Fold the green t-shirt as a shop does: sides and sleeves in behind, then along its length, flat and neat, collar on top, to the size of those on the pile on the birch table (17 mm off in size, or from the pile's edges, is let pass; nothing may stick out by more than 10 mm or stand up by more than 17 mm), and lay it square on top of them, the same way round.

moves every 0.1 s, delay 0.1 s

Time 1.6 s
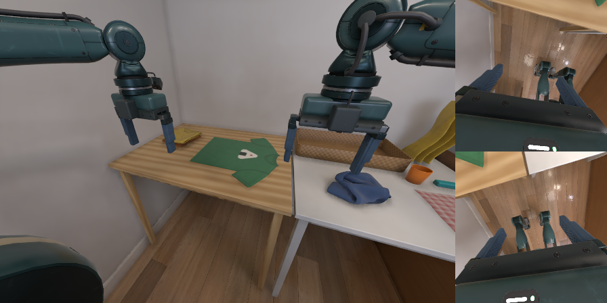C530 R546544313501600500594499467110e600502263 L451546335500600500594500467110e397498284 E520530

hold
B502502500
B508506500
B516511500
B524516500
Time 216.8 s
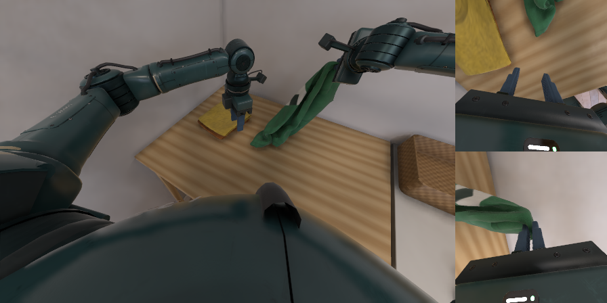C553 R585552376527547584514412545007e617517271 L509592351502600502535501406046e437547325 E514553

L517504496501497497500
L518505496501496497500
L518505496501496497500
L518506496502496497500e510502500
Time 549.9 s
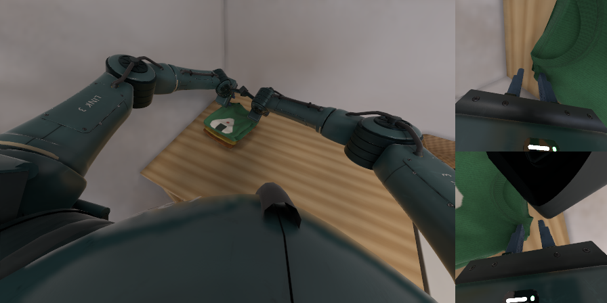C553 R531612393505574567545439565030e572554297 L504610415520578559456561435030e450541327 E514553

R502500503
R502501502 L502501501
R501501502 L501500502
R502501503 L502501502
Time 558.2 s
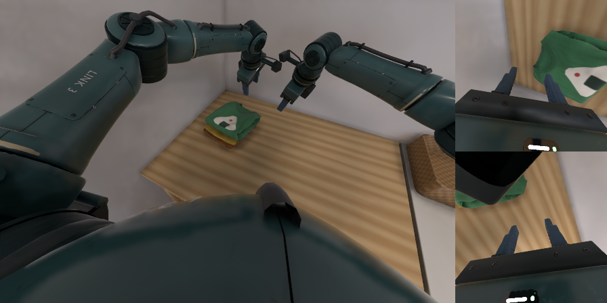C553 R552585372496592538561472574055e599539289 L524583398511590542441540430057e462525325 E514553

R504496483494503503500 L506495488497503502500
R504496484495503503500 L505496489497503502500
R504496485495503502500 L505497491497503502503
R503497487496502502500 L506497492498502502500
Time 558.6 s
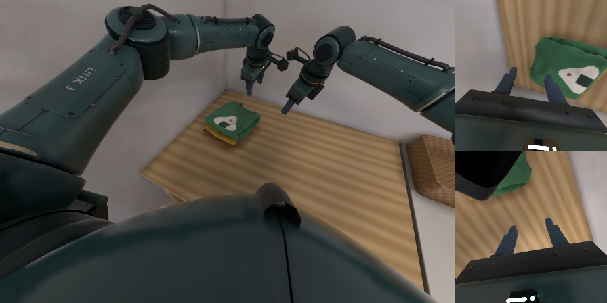C553 R554583364493595531566481572058e603539287 L526581393510592537436534431057e464524324 E514553

R502498489497502502503 L504497493498501502500
R501499493 L502498496499501501500
R500499498499500500500
L500501500
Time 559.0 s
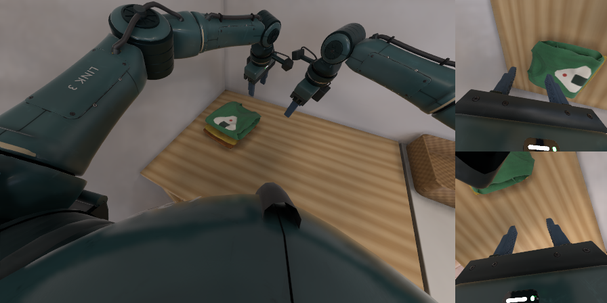C553 R555582359492596527569486571061e605539285 L528580390508594534434531432060e466523324 E514553

hold
hold
hold
B499500505
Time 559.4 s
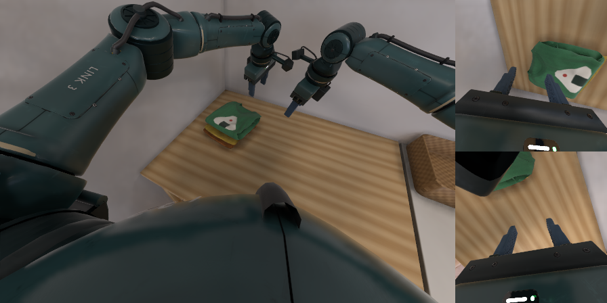C553 R555582359492596526569486571061e605539285 L528580390509594534434531432060e466523324 E514553

B497502519
B495503537
R498500500 B493504550
B492504556
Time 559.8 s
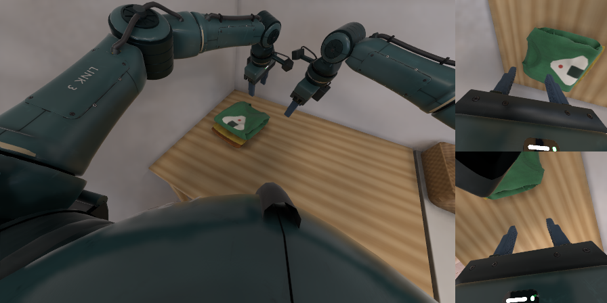C553 R555582359492596526569486571061e607539283 L528580390508594534434531432060e468523325 E514553

B492504551
B494503538
B497502520
L501500500
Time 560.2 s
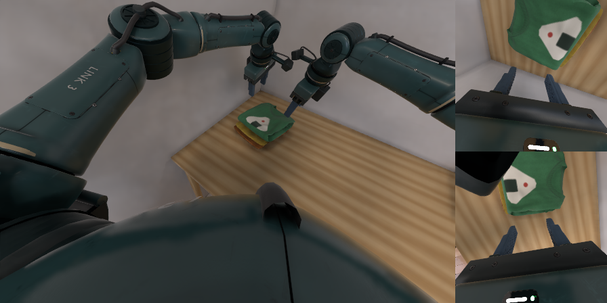C553 R555582359492596526569486571061e606539284 L528580390509593534434531432060e467523324 E514553

hold
hold
hold
R497502499 L498502499
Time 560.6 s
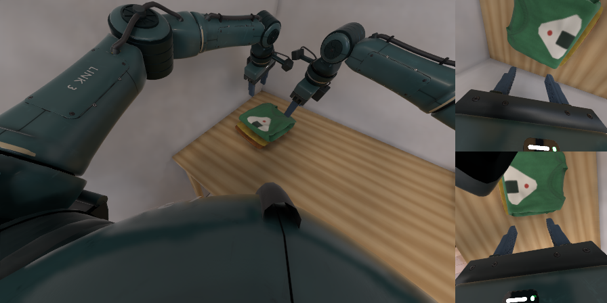C553 R555582359492596526569486571061e605539285 L528580390509594534434531432060e466523324 E514553

R494504499500501500500 L496504497500501501500
R491505499 L494505496499501501500
R490505498501501501497 L493506496499501501497
R489506498 L492508496499501501500
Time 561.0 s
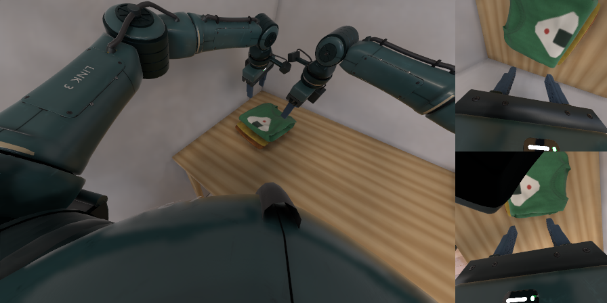C553 R552584359492596527569486571061e604539286 L527581389508594534433530432060e464523324 E514553

R489507498500502501500 L492508495499501502500
R487508498500502501496 L491509494499502502500
R486508497501502501495 L491509494499502502500
R486509497501502501500 L491510495499502502500
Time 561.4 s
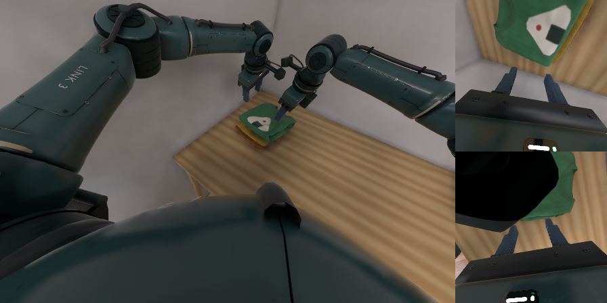C553 R547587358491596528571487569055e603541287 L523585387506594532430527434057e460523325 E514553

R486510498501502501500 L491511494499502502496
R487510498501502501500 L490511494498502502500
R487510498501502502497 L491511494498502503500
R488510498501502502500 L492512495498502503500
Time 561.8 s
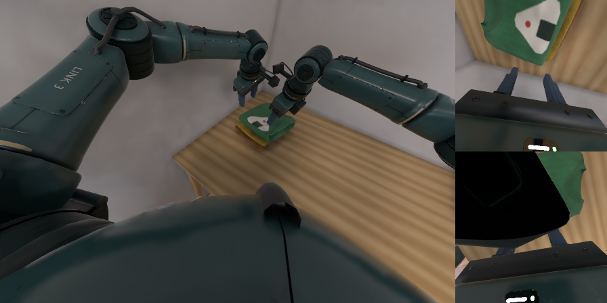C553 R541591357491595530574487566052e601544288 L519590384504595530428524435053e456524326 E514553

R489511499501502501500 L493512495499502503497
R491511500501502501500 L494512496499502502500
R493512500501502502497 L495512497498502502500
R494512500 L496513497498501503500e502502499
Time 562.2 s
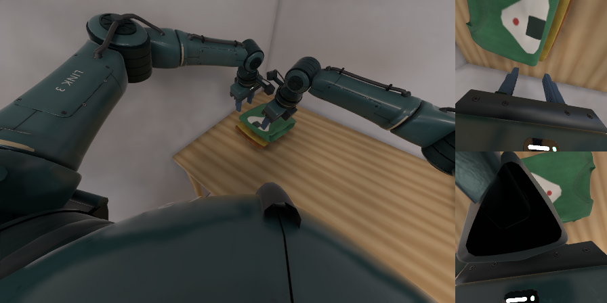C553 R537596356489594531576488564049e599547288 L516595382501596528425520437050e454526326 E514553

R495512501 L497513497499500503497
R495513501500500501500 L497512497499500502500
R496514501500500501497 L497513497499500502500
R497513501501500501500 L497513498499500502500
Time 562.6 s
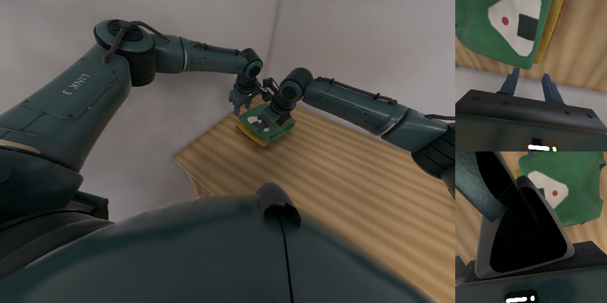C553 R534602356488594531577489563046e597550289 L514601381498597526424515437047e455528326 E514553

R497512500 L498512499499500502500
R498512500500500501500 L498511499499500502500
R498511501500500501500e500503499 L499511499499500502497
R499509500e501501499 L500509499499500502500
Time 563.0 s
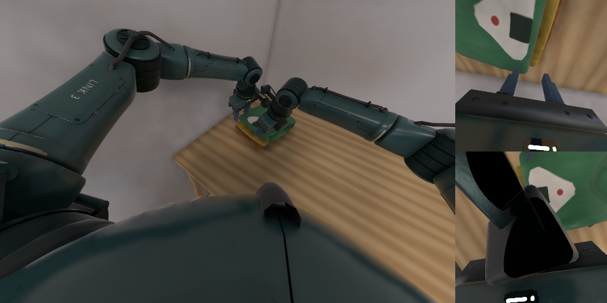C553 R533607357487594532577489563046e597553288 L513606380495597524423512437047e457531326 E514553

R500508500 L500508499
R500508500501500501500 L500508500
R500507500 L500507501
R501506501500500500500 L501506500
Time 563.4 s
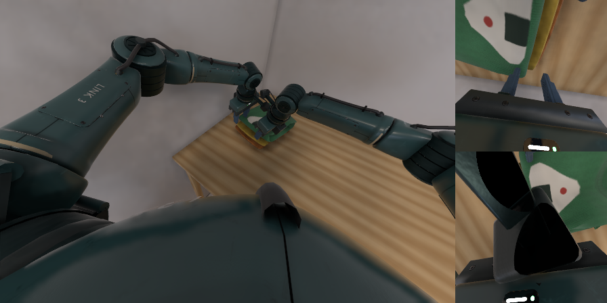C553 R533611357486593533577490563046e597554288 L513610380494597524423510437044e458534326 E514553

R501505501 L501505500
R500505500 L501505500
R501505501 L501505501
R501505501 L501505501
